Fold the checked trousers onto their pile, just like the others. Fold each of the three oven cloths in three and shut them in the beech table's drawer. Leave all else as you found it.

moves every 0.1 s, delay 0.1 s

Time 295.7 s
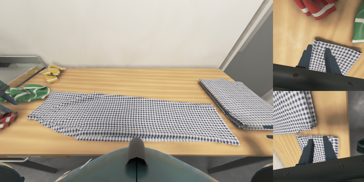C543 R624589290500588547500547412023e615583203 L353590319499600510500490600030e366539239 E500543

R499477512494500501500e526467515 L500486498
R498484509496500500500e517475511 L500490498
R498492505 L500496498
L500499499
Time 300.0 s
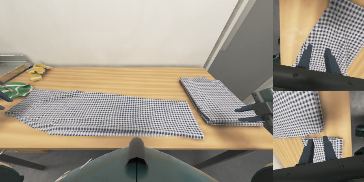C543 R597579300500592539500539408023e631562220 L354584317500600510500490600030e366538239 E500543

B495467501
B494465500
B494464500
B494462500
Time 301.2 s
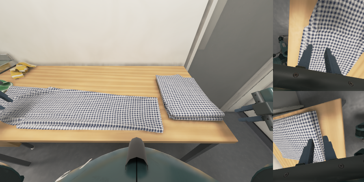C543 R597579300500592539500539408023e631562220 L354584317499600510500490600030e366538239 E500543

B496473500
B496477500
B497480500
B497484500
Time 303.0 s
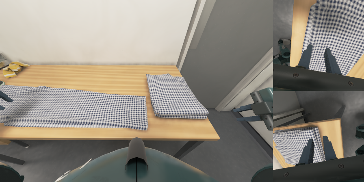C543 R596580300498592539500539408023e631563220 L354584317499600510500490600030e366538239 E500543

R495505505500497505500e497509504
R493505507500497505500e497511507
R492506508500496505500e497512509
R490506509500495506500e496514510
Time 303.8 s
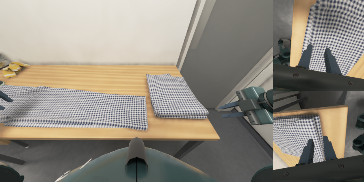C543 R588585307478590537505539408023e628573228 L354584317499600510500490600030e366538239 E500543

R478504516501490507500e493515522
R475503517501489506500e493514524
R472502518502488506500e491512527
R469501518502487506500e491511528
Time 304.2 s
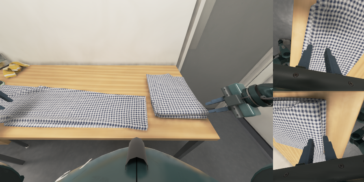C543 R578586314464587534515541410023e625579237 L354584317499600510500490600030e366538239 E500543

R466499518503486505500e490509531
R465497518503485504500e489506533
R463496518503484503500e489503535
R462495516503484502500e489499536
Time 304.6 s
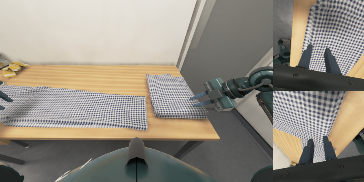C543 R564586322451583528531546417023e621583251 L354584317499600510500490600030e366538239 E500543

R462494515504484500500e489495537
R462492513504483499500e488491537
R463492512504483498500e488488536
R464492511504483496500e488484536
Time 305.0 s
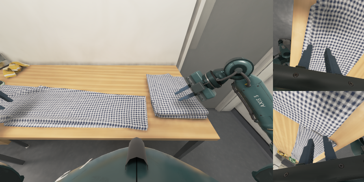C543 R548583328446582519551549429023e616581267 L354584318499600510500490600030e366538239 E500543

R467493509505484494500e489481533
R470492508505485493500e488478532
R474493507505486493500e488476529
R476494507505486492500e488474527
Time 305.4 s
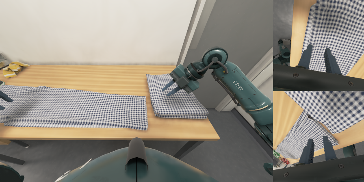C543 R534580332450586512570548447023e611573282 L354584317499600510500490600030e366538239 E500543

R480495507505487491500e489472524
R483495507505489490500e489470522
R487496507505490489500e490470519
R491496507505491489500e490471516
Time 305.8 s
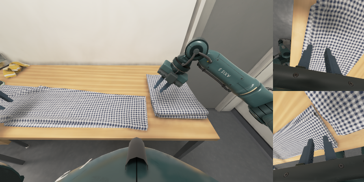C543 R526578335461592510584540464023e606561292 L354584317499600510500490600030e366538239 E500543

R494496508505492490500e491471513
R496496509505494490500e491472511
R499496508505495490500e493473508
R501496508504495490500e493474507
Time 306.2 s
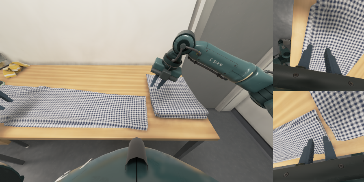C543 R524577339475596513593528476023e602549299 L354584317499600510500490600030e366538239 E500543

R502496508504496491500e494478505
R503496508503497492500e495480503
R504496507503498493500e496482502
R504497505503498494500e497485501
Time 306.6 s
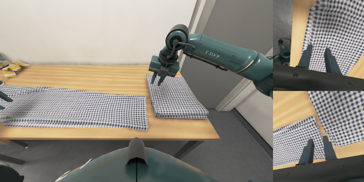C543 R525575342486598517597517483023e599538301 L354584317499600510500490600030e366537239 E500543

R502497504502499496500e497489501
R502498504501499497500e497492501
hold
R501499501501500499500
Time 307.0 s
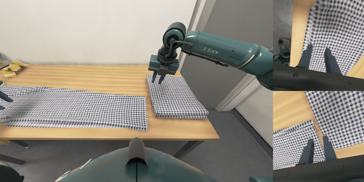C543 R526574344492598519598511485023e597533301 L354584317499600510500490600030e366538239 E500543

hold
hold
R500500500500500500520 L502500500500500500512
R498500500 L510500500501503501500
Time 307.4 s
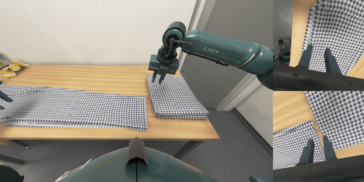C543 R526574344492598520598511485023e597533301 L354584317499600510500490600030e366538239 E500543

R497500500 L521500499501506501500
R496501500500499500500 L533500498502508502500
R495501501 L541500499503510502500
R494502501499499500500 L544500499503511502500
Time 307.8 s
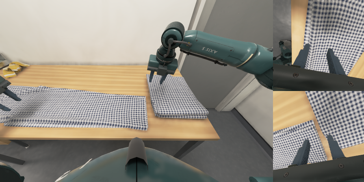C543 R525574344492598520598511486043e596533302 L364584317498599512510488599042e367532236 E500543

R494502501499498500500 L544500499502512502500
R495503500 L544500499503512502500
R495503500 L545500499503512502500
R495503500500499500500 L544500498503511502500
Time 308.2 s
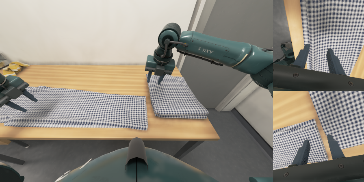C543 R523575344492598519599510488043e594533303 L384584317497599517527485595042e367530235 E500543

R495503501 L543501499503511502500
R495504501500498500500 L544501499503512502500
R495505501 L544501499502512502500
R495505501500499501500 L544501499502512502500
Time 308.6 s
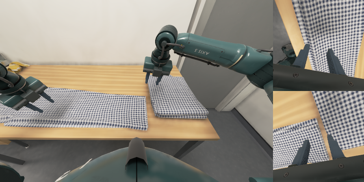C543 R520577345492598519599510490043e593534304 L403585316497598521544482588042e366539239 E500543

R495505501500499501500 L543501499503511503500
R496505501500499500500 L543501499503511503500e513531533
R496505501500499500500 L544501499503512502500e513520532
R495506501500499500500 L543501499503512502500e514511533
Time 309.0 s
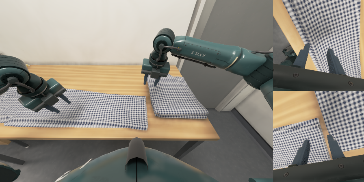C543 R519579345491598519599511491043e591535305 L421585316496596526558481579042e370558253 E500543

R495506500500498500500 L544502498503512502500e515506534
R496506500 L543502498502511502500e517502536
R496506501500499500500 L543502498502511502500e519500537
R496506501500499500500 L543502498503512502500e521497536
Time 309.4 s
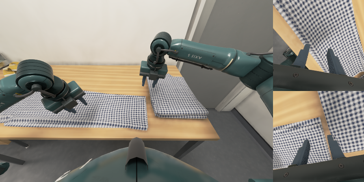C543 R517581345490598518599511493043e590536305 L440586315498595530572480567042e377561268 E500543

R496506501 L543502498503512503500e523494537
R496507501499499500500 L542502498503512503500e528491537
R496508501499498500500 L542503498502512504500e529488537
R496508501 L542505498502512506500e536484539
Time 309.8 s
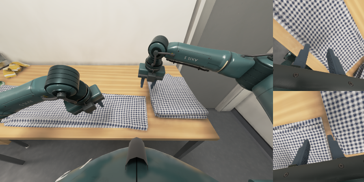C543 R515584346490598517599511495043e588537306 L459587314499594534583482552042e387559284 E500543

R497509501500499501500 L541507498503512508500e538483537
R497510501 L541509498503513508500e543476534
R497511501500499500500 L542511498502513508500e545472531
R497513501499499500500 L541514498502513508500e547467527
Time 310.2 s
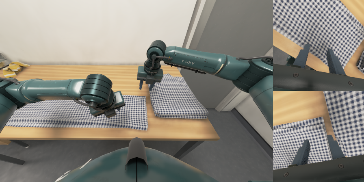C543 R513588346489598517599511496043e587539307 L477590314495592539593491535042e404551300 E500543

R497513501499499500500 L540515498502513509500e551476522
R497514501499498500500 L539516498502512509500e550491517
R496514501 L541517497502513508500e553491513
R497516501500499501500 L540518497502513508500e553491508
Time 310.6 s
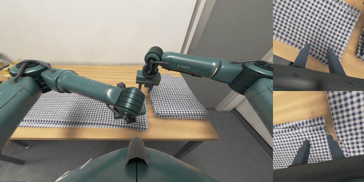C543 R512594347489598515599511498043e586542307 L494597313490590543598503518042e425542310 E500543

R498514501500499501500 L539516498503512507500e550495504
R498512501 L531514498502510506500
R498508501 L521509498501507504500
R499504500 L511505499
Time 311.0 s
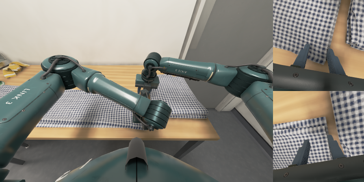C543 R511600347488598515599512499043e585545307 L509603312488587547599513502042e446540312 E500543

L504502499500501500500
L500500500
hold
hold
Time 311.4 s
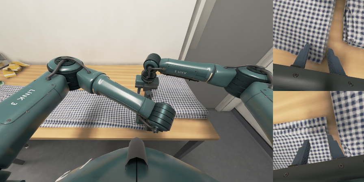C543 R511600347488598515599512499043e585545307 L511604312488587548599514500042e450540312 E500543

hold
R500504501 L500502500
R501508501 L500505500
R501513500 L501507501
R502516500 L502508501
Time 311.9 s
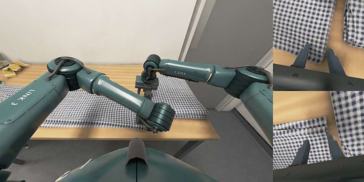C543 R511602347488598515599512499043e585546307 L511605312488587548599514500042e449541312 E500543

R502518500 L502508500
R502517501 L501509500
R501513500 L501507500
R501509500 L501505500
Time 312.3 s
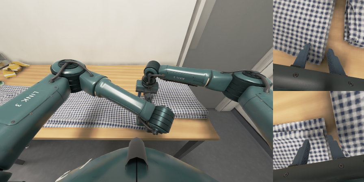C543 R512609347488598515599512500043e585550307 L511608312488587548599514500042e450543312 E500543

hold
hold
R500500500
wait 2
R500502500 L500501500
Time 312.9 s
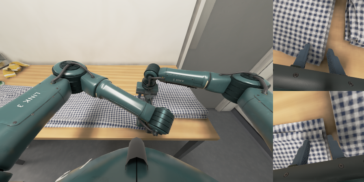C543 R512611347488598515599512499043e585551307 L512610312488587548599514500042e451544312 E500543

R500503500 L500503500
R500504500 L500504500
R500504500 L500504500
R500504500 L500504500
